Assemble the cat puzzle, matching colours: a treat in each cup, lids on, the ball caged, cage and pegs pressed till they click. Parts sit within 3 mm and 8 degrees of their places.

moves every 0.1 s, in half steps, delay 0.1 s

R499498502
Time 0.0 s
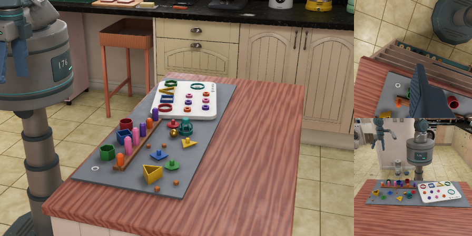C526 R393601516500600501522499598090e376464575

B505497500
B516490500
B528482500
B535478500
B533480500
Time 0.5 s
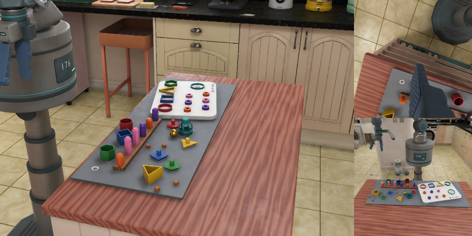C526 R399601510500600501522499598090e381464570

B522487500
hold
hold
hold
hold
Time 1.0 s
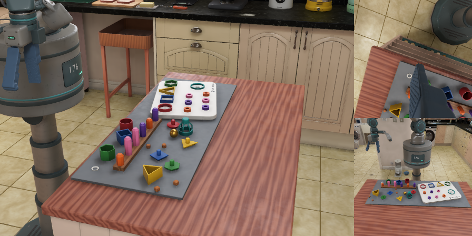C526 R405600505500600501522499597090e388463563

hold
hold
hold
hold
E503509
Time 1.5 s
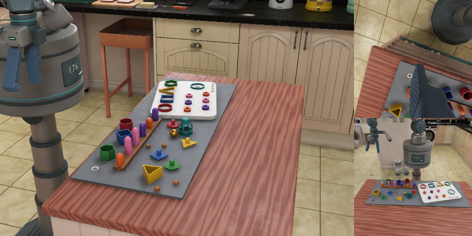C526 R406601504500600501522499598090e388464562

E511532
E521565
E530593
R499498502 E534605
E531595
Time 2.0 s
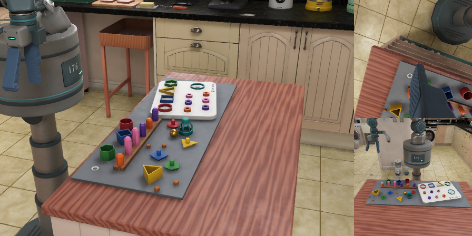C526 R406601504500600501522499598090e388464562

E521565
hold
hold
hold
hold
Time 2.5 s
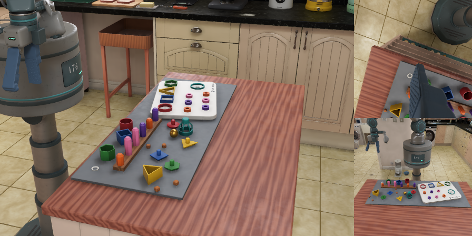C526 R406601504500600501522499598090e388464562

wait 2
E502501
E516507
E541518
E565529
E572532
E556525
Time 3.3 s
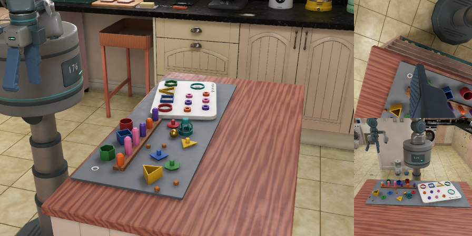C526 R406601504500600501522499598090e388464562

hold
hold
hold
hold
hold
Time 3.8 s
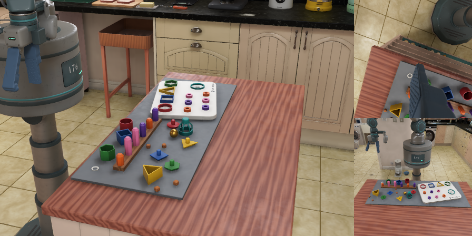C526 R406601504500600501522499598090e388464562

hold
R519494502
R541488499
R575482495500498500500
R597478492500498500473
R611476491
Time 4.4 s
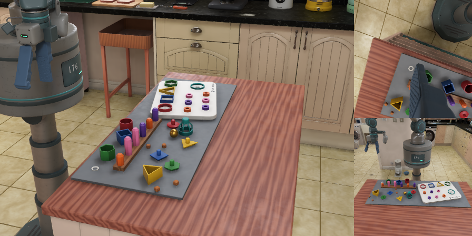C526 R416599503499600501521499598090e392464562

R615474491
R615474490500498498500
R615474490
R615476491500498498500
R615476491500498498500
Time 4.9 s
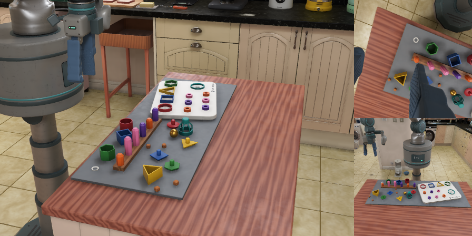C526 R445593499499600501521499598063e405468562

R615476492
R612478490500498498500
R604484490
R593490493500498498500
R567500497
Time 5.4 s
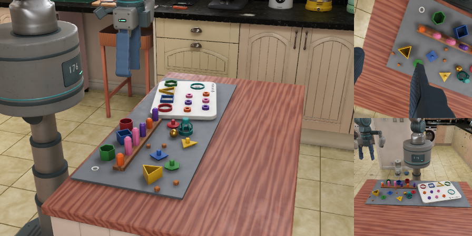C526 R473589496499600501519500598063e418477560

R543506500
R516506501
hold
hold
hold
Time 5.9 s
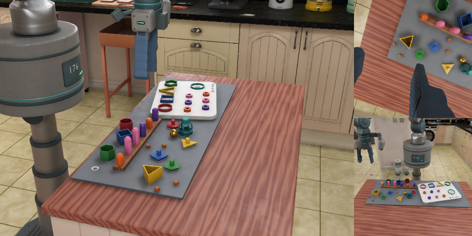C526 R481590496499600501519499598063e424482558

hold
R499496504
R497494505
hold
hold
hold
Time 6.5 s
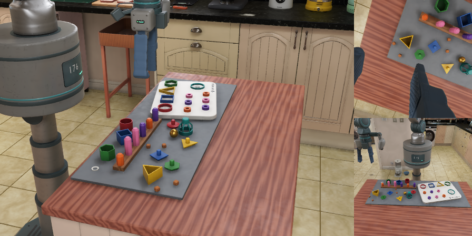C526 R481589496499600501519500598063e424482558

hold
R499502504
R499510504e504518497
R499520504e504530497
R496532503e504542497
R498538502e504546497
R496548503e505552495
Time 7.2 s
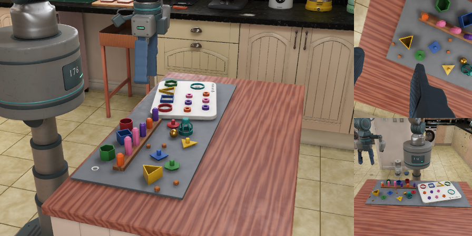C526 R481594496499600501519499598063e424486558

R498552502e507554495
R498548502e505552495
R498542502e504550497
R498540502e504548499
R497540505e504548499
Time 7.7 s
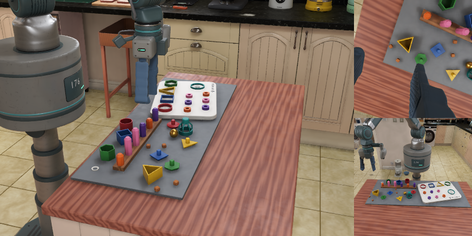C526 R481607496499600501519499598063e424498558

R498540502e504548497
R498538502e504548497
R498542502e504548497
R498540502e504548497
R499540504e504548499
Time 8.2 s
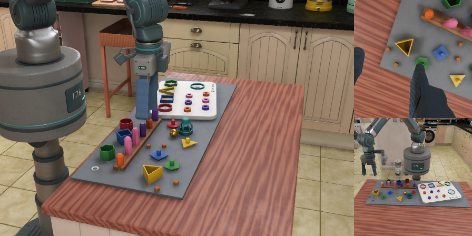C526 R481617496499600501519500598063e424508558

R498540502e504548499
R496540503e504548499
R498540502e504548497
R498538502e504546499
R499538504e504546497
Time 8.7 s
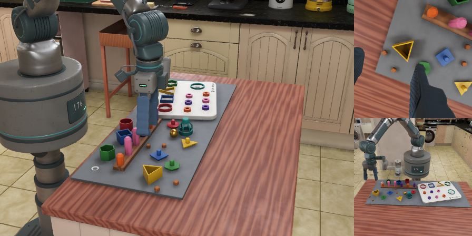C526 R481628496499600501519500598063e424519558

R498538502e504546497
R498538502e504546497
R498536502e504546497
R498538502e504546499
R498538502e504546499
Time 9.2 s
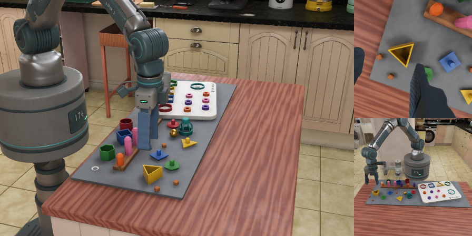C526 R481639496499600501519499598063e424530558

R498538502e504546499
R498534502e502546500
R498526502e500544502
R498516502e500532500
R498506502
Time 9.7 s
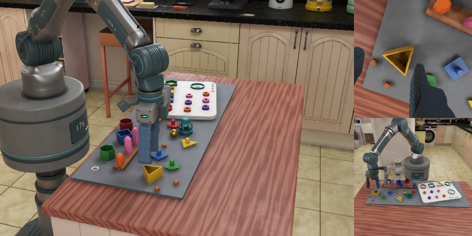C526 R481648496499600501519500598063e424540558

hold
hold
hold
hold
R498516500498498500500
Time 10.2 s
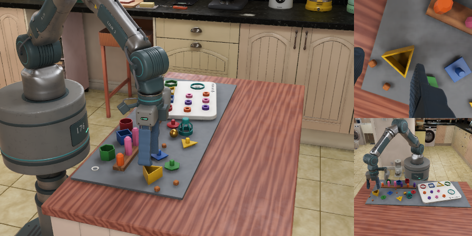C526 R481649496499600501519500598063e424542558

R500534498
R500552498
R500552500
R498542502
R498528502
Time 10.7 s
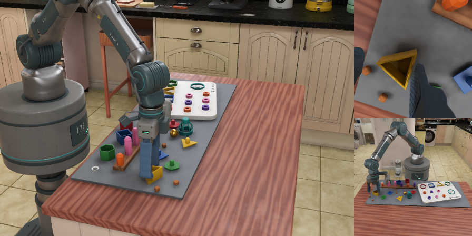C526 R481660495499600500518500598063e426546556

R498512502
hold
hold
R498496502500500500481
hold
hold
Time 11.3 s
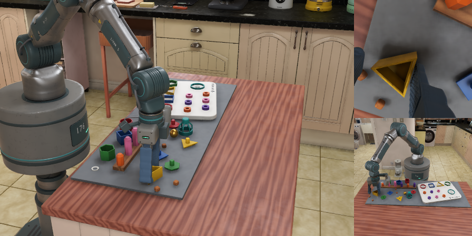C526 R481663495499600500518500598063e427547555

R498498502
hold
hold
R498494502500500500495
R499480506
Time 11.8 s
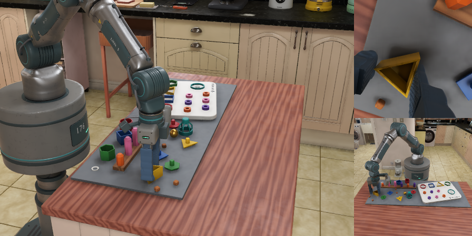C526 R481663495499600500518500598048e427547555

R498460513500498500500
R501444540500494500500
R502438569500490500500
R504450597500488500500
R504464609500488500500
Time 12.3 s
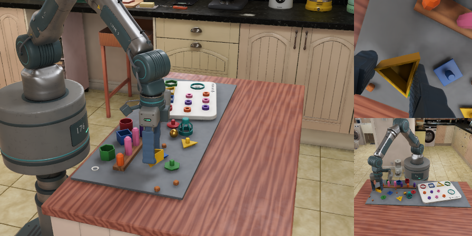C526 R482652505499600500513500599048e425540561

R505478614500486500500
R502482616502486500500
R504486618502484500500
R504488616502484500500
R503488618502486500500
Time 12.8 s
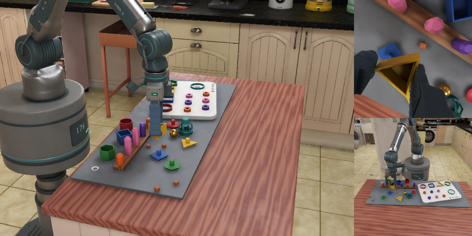C526 R483647533500600499501501600048e421528577

R504488616502486500500
R503488618502486500500
R504488616502484500500
R505488617502484500500
R504488617502486500500
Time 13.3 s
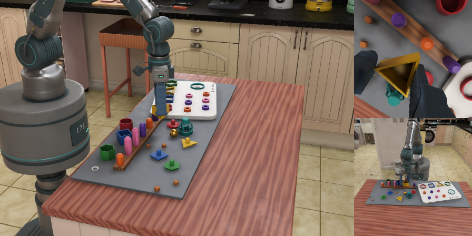C526 R484645562499600499488501599048e418521592

R505488618502486500500
R504488616500486500500
R505488617502484500500
R504488617502484500500
R505488616502486500500
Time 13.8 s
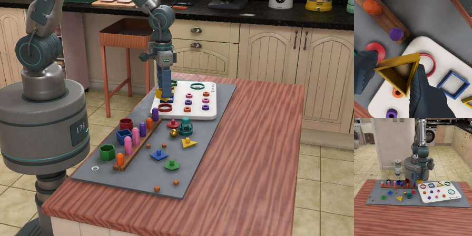C526 R486643591499600499475501597048e414518604

R505490615502486501500
R504490616502486499500
R505492615503484499500
R505500614502484501500
R505512611502486501500
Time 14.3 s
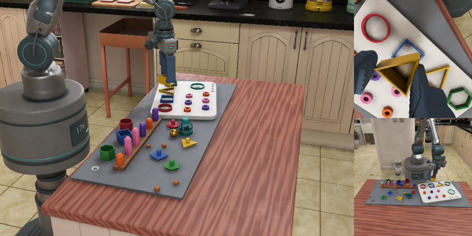C526 R487641619500600498463501593048e413517615

R504530595503488499500
R502544571503492499500
R499546539
R501538516502498501500
R500520504
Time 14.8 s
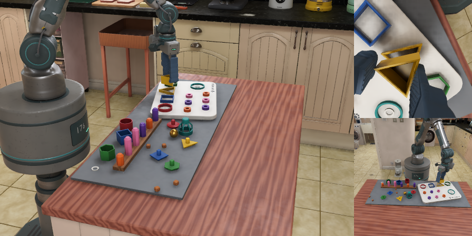C526 R488650638499600499456501590048e420520623

hold
R498496499501500498500
hold
hold
R496506498499502502500
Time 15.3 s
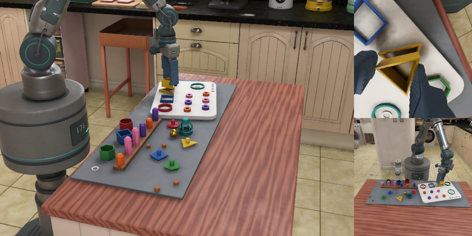C526 R488652638499600499455500590048e421521624

R493514496
R495518497
R497514496
R497514496
R496514498500500500510
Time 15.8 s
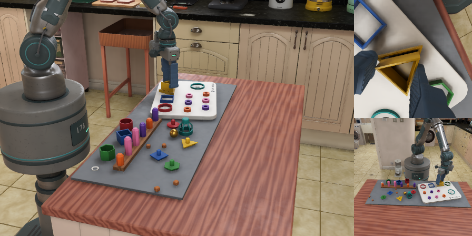C526 R488655638499600499456500590048e423523624

R496516500
hold
hold
R496494498
R498488499
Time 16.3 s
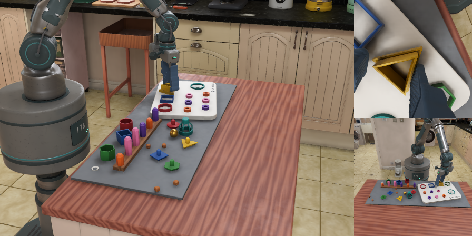C526 R487657638498600499456500590058e425523625

R496480500
R494468495
R488460483500496500500
R475458455500490500500
R460462427500484500500
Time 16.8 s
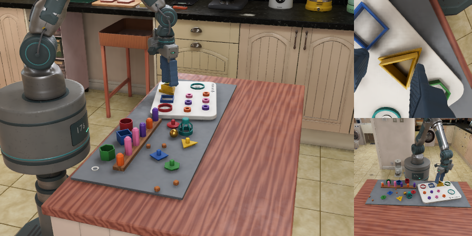C526 R486651636499600499455500589058e421521623

R448474405500482500500
R445486398500480500500
R444498396500478500500
R444502395500478500500
R444504396497478500500
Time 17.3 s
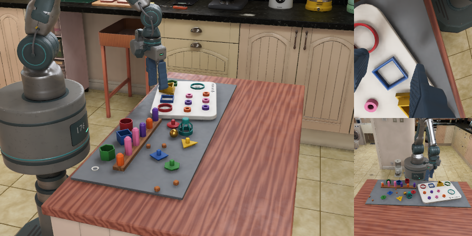C526 R474647613499600500440499580058e408515614

R444504396497480500500
R444506396497480500500
R443506395500478500500
R444508397500478500500
R445510400499478501500
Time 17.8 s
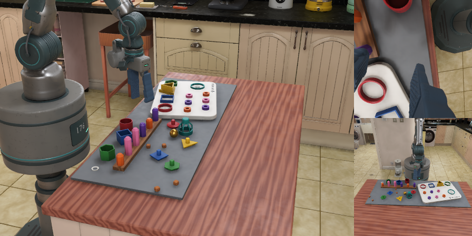C526 R460649587500600501426499567058e401513606

R450514408497482500500
R459520422497484500500
R470524445497488500500
R482524469
R491516487
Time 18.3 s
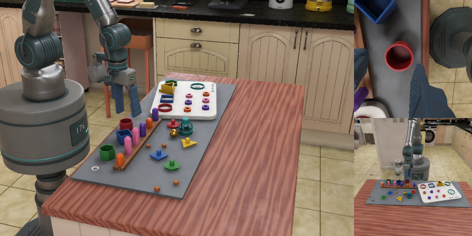C526 R450653568500600501417500556058e400514598

hold
R498498501498500501500
hold
hold
R499516503
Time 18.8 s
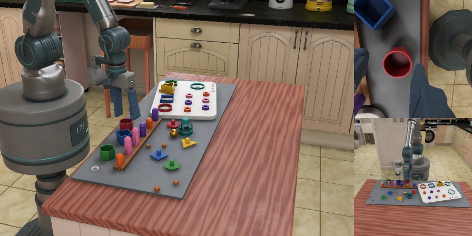C526 R450655567500600500417500556058e401514596

R498534504
R498540504
R498528501
R498514501
hold
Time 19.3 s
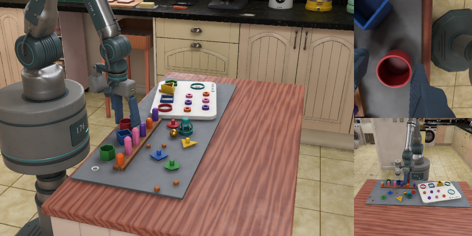C526 R450662567499600500417499556058e407517593

hold
R497496502500500500481
hold
R498498501
hold
R500496500
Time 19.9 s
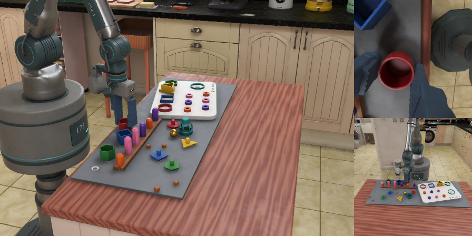C526 R449662567500600500417499556043e407517593

R499482503
R503462505500500500495
R514438517
R529426528
R547430547
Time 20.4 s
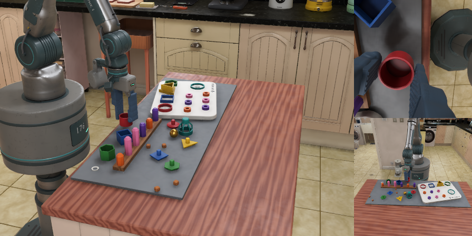C526 R451656568499600500417499556043e403515596

R562446562
R575466572
R579480575
R578492575
R576502571
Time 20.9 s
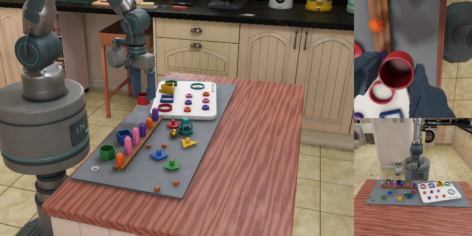C526 R466644583499600499417499556043e402513604

R565518562
R551532550
R530538530
R513532515
R502518503
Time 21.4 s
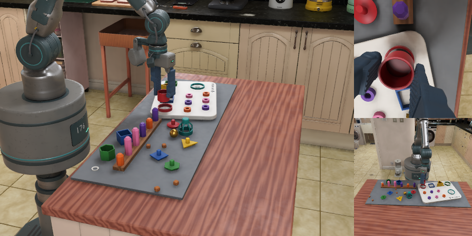C526 R481649597499600499417499556043e415518607

R498506501
hold
hold
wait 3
R498498497
hold
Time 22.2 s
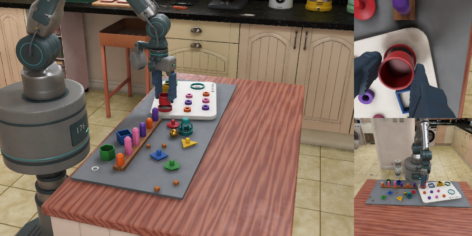C526 R482652597499600500417499556043e417519607

hold
hold
R498508501
R498518501
R498522501
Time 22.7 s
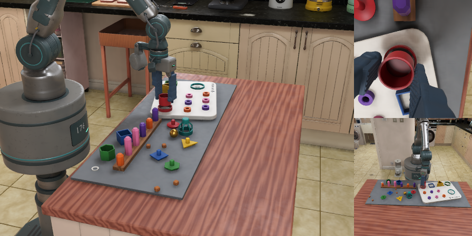C526 R482653597499600500417499556043e417519607

R500518500
R500514500
R497514499500500500510
hold
hold
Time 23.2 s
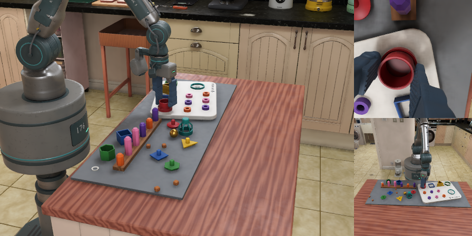C526 R482658597499600500417499556050e421521606

hold
hold
R497492502
R496482501
R493468497
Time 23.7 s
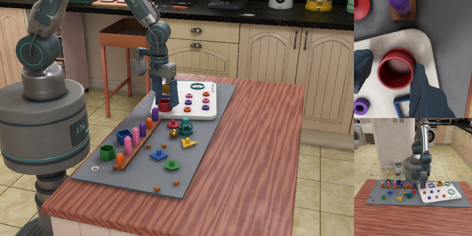C526 R482657597499600500417499556053e421521606

R490456490
R479446466
R465444439500502500500
R454454415500504500500
R448470405500504500503
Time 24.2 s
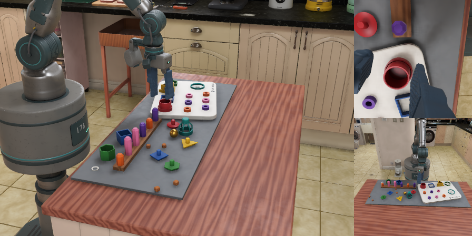C526 R477646589500600500418500557053e412517605

R444484400498504501500
R444492398498504501500
R443496398498504501500
R442498398498504501500
R443498398498504501500
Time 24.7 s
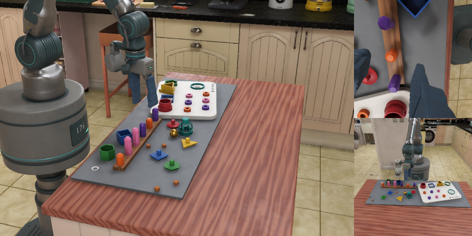C526 R464643564500600501420499560056e403514598

R442498398497504502500
R443500397497504502500
R444502399497504500500
R446510400497506500500
R446522405
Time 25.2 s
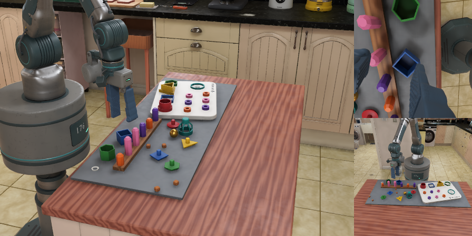C526 R450643539500600501422499563056e400515589

R455538420497504503500
R465548440
R480548464
R490538485
R496520498
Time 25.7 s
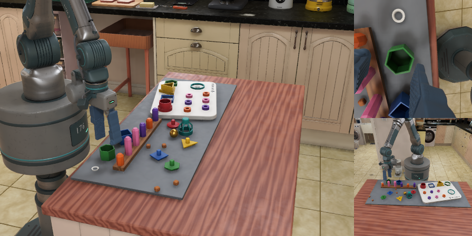C526 R442653522499600501424499565056e402520576

hold
hold
R500498503
hold
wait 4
R498514504
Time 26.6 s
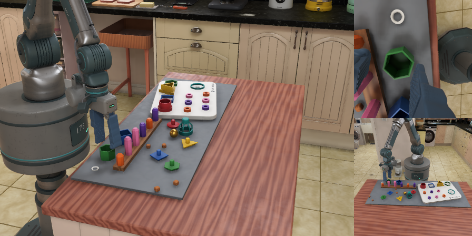C526 R442655522499600500424499565056e403521574

R498532504
R498538504
R500528503
R500512503
hold
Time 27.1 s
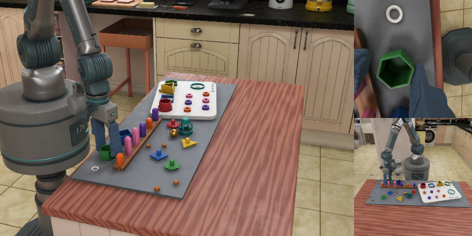C526 R442662523499600500424499565056e405524571

R498498501
R498498501502500499481
hold
hold
hold
R500494503
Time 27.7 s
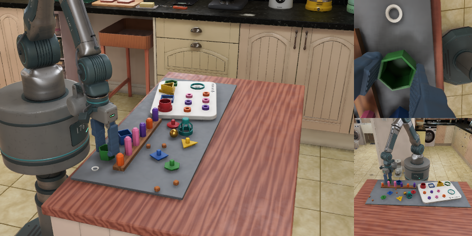C526 R442662523500600501424499565041e406524570

R498478504498500501494
R500458506
R503428516500498500500
R509410532500496500500
R517410557500492500500
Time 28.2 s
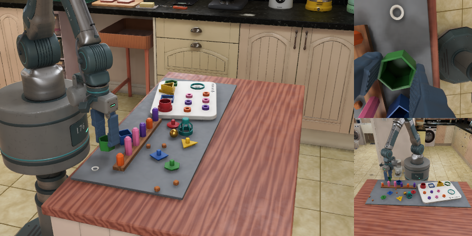C526 R442653524499600500423499564041e403521575

R524428582500490500500
R531452598502488499500
R535474607502486499500
R535490611503484500500
R535500612503484500500
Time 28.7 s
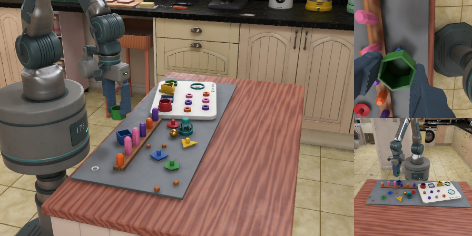C526 R449639546499600499417500556041e396514593

R535504614502484499500
R535504615502484499500
R535502614502484499500
R537502612502484499500
R538504613504484498500
